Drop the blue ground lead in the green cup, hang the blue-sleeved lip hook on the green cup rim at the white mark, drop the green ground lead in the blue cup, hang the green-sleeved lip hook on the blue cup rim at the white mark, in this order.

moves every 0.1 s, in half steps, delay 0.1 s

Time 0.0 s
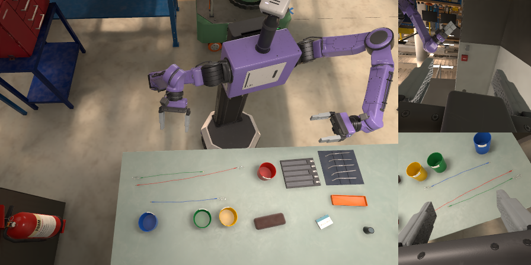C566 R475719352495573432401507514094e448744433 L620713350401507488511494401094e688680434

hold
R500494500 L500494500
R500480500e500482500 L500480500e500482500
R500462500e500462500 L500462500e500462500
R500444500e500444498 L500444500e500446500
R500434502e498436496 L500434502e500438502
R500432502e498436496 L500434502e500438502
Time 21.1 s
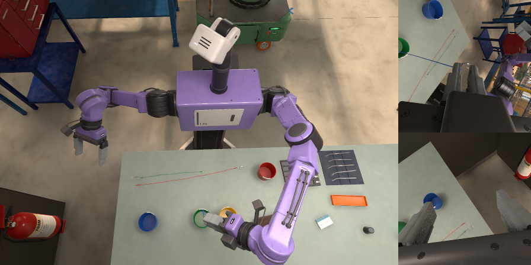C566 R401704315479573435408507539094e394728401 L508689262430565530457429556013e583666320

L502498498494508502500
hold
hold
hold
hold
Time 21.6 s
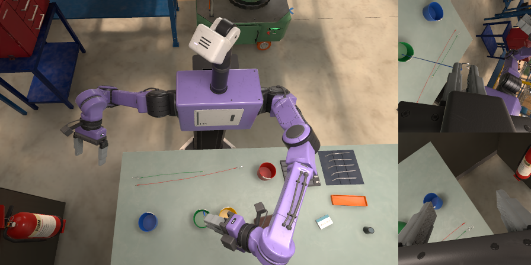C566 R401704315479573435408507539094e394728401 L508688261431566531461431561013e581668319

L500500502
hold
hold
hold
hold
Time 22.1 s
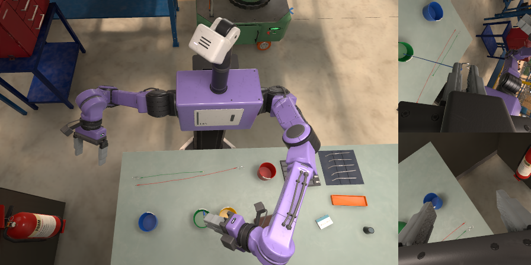C566 R401704315479573435408507539094e394728401 L508688261431566531461431560013e582668319

hold
hold
hold
hold
hold
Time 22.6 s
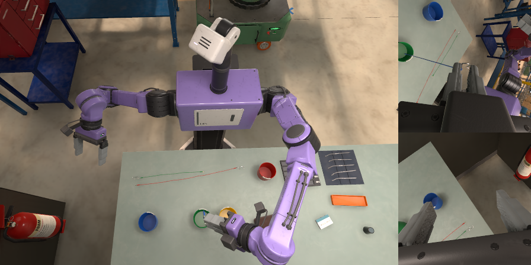C566 R401704315479573435408507539094e394728401 L508688261431566531461431560013e582668319

hold
hold
hold
hold
hold
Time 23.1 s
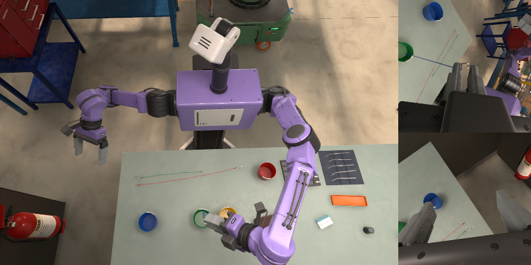C566 R401704315479573435408507539094e394728401 L508688261431566531461431560013e582668319

hold
hold
hold
hold
hold
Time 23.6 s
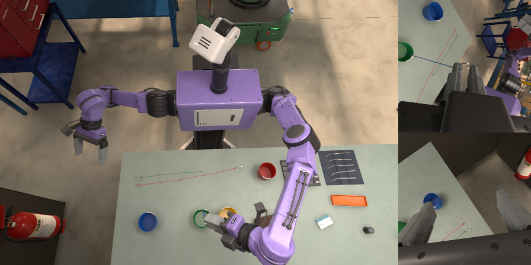C566 R401704315479573435408507539094e394728401 L508688261431566531461431560013e582668319

L500506500
L500514500498502500500
L498530502490510500500
L498546504484518502500
L496566506476526502500
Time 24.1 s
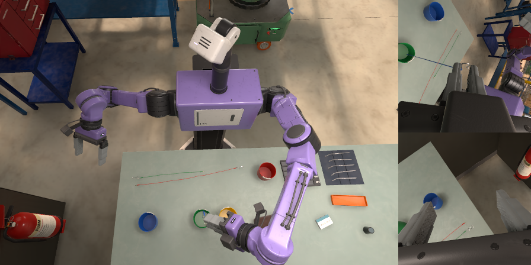C566 R401704315479573435408507539094e394728401 L508691262432566531463432563013e582668319

L496584508472532504500
L496602508468534504500
L496614510468536504500
L496620510466536504500
L496622512466536504500
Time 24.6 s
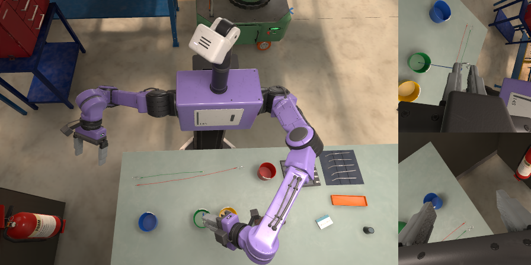C566 R401704315479573435408507539094e394728401 L507709263437570532480445581013e585670318

L498624512466536504500
L498626512466536504500
L500626512466536504500
L500626512468536504500
L500626512466536504500
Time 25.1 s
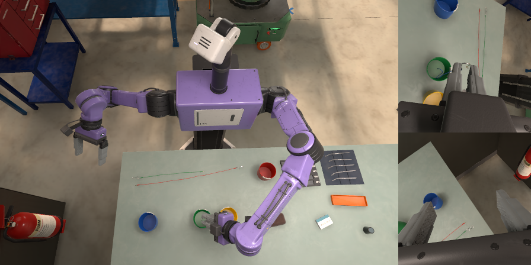C566 R401704315479573435408507539094e394728401 L506733265442576530503465594013e587674315

L500628512466536504500
L500628514466538506500
L502626518466536504500
L508622530468536504500
L513614540468536504500
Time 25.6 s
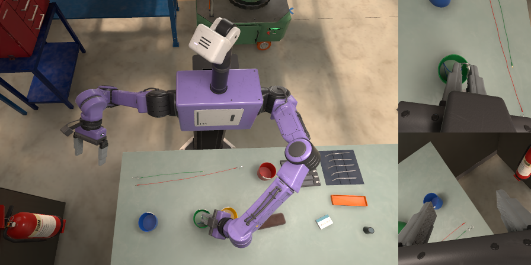C566 R401704315479573435408507539094e394728401 L506758268447580527528486595013e587683312

L515598544470532504500
L513580538474528504500
L510558526482520502500
L506540514
L502522506
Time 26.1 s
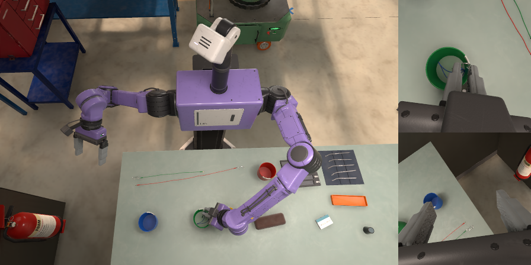C566 R401704315479573435408507539094e394728401 L509775275449583523546503589013e591688311

L500510502498500500500
hold
hold
hold
hold
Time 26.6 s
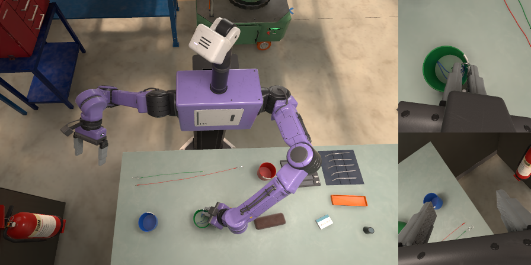C566 R401704315479573435408507539094e394728401 L509777275450583522547505588013e591688311

hold
hold
hold
hold
hold
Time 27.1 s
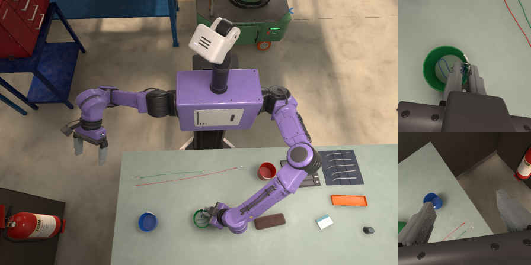C566 R401704315479573435408507539094e394728401 L509777275450583522547505588013e591688311

hold
hold
hold
hold
hold
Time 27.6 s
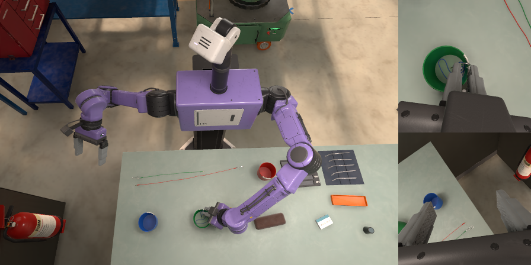C566 R401704315479573435408507539094e394728401 L509777275450583522547505588013e591688311

hold
hold
hold
hold
hold
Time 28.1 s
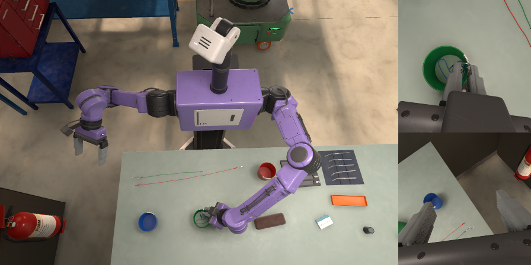C566 R401704315479573435408507539094e394728401 L509777275450583522547505588013e591688311

hold
hold
hold
hold
hold
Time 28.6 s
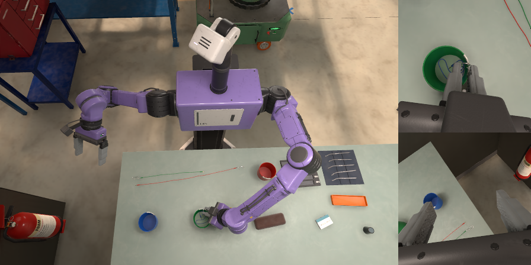C566 R401704315479573435408507539094e394728401 L509777275450583522547505588013e591688311

hold
hold
L498502504494502504500
L498504508490502506500
L498506512490502506500
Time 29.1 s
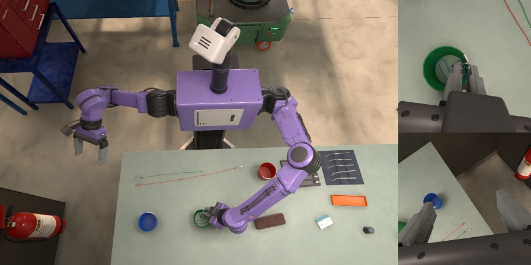C566 R400704315479573435408507539094e394728401 L509778276449583521547506588013e591688311

L500506512
L500512510
L500516506
L500520504
L500524502
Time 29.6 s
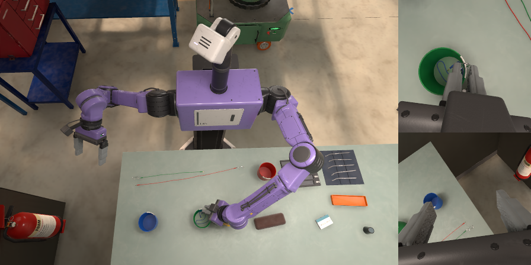C566 R401704315479573435408507539094e394728401 L508780277447583519547510588013e593688311

L500526502
L500528500
L500528500
L502526498
L502522498
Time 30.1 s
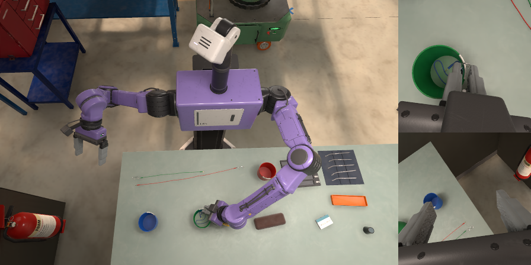C566 R401704315479573435408507539094e394728401 L508785278447583519547510587013e592691310

L502516498
L500510500
hold
hold
hold
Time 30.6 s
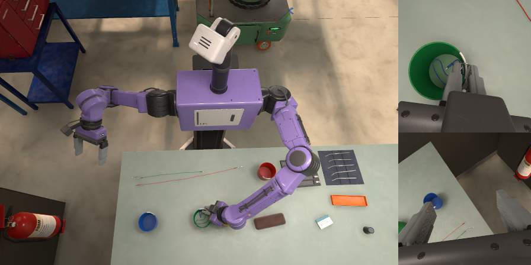C566 R401704315479573435408507539094e394728401 L508787277447583519547510588013e592693309

L500502500500500500506
hold
L500498500
L500486500
L500474500
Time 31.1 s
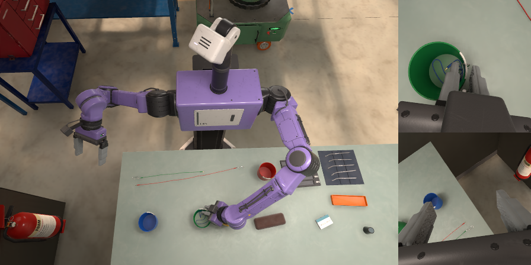C566 R401704315479573435408507539094e394728401 L508787277447583519547510587019e592694309

L502454500
L506438498500500500503
L516420494
L528410492500500500514
L548410483
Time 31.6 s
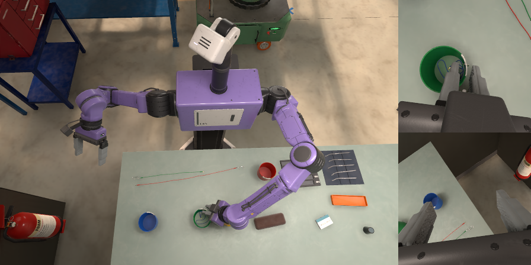C566 R400704315479573435408507539094e394728401 L510777277447583518547511588019e594688311

L566416477500500500526
L582426471
L588434469500502500507
L580446473
L564458477
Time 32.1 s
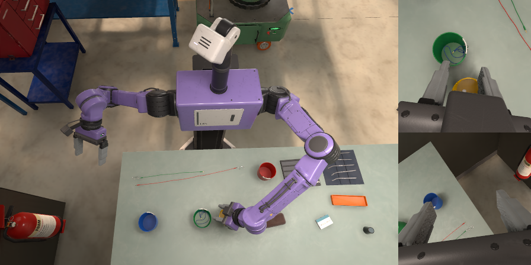C566 R401704315479573435408507539094e394729401 L523762272447583518547511588046e603680316

L540476485
L520488492
hold
hold
hold
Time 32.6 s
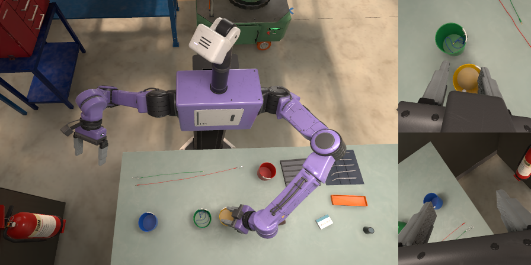C566 R400704315479573435408507539094e394729401 L530757270447583518548511587046e608678319

hold
R502502500502498500500
R502510496506490502500
R506520492512478504500
R508534488520466508500
R514546486528450510500e494492494
R518560486534436510500e494492492
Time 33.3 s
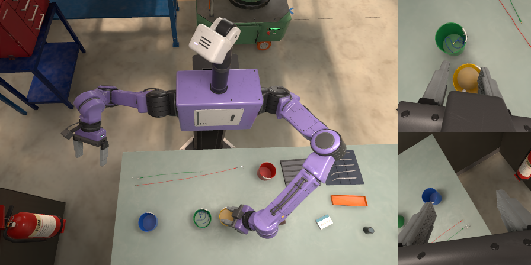C566 R401706314483576437405504531094e394728401 L530757270447583518548511587046e608678319

R522570486536424508500e494492490
R526580486536412506500e494488492
R530586490534400502500e494486492
R532592496530392498500e494486492
R534592502526388492500e492486490
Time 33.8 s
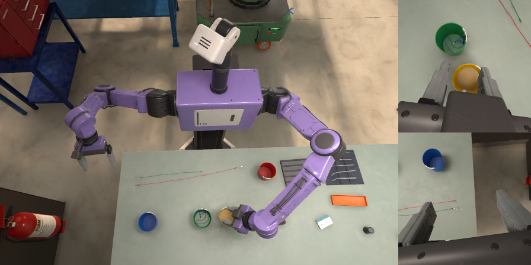C566 R405720311507589455402497480094e393726399 L530757270447583518548511587046e608678319

R534594508518386484500e494486490
R532590512512386478500e492484488
R530588516504390470500e494488490
R528582520496398466500
R524576522489408462500
